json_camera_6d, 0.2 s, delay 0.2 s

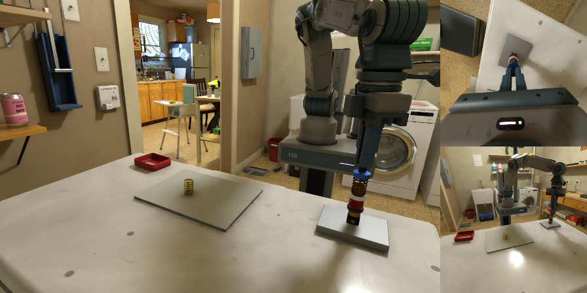R 261 22 448, -1 95 30, -8 30 -95, 8. Camera 307, 0 -95 -30
{"arm": {"position": [0.261, 0.022, 0.448], "rotation": [0.996, 0.033, -0.078, -0.084, 0.301, -0.950], "gripper": 0.008}}

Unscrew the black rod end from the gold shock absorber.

{"arm": {"position": [0.262, 0.023, 0.448], "rotation": [0.664, -0.222, 0.714, 0.748, 0.204, -0.632], "gripper": 0.000}}
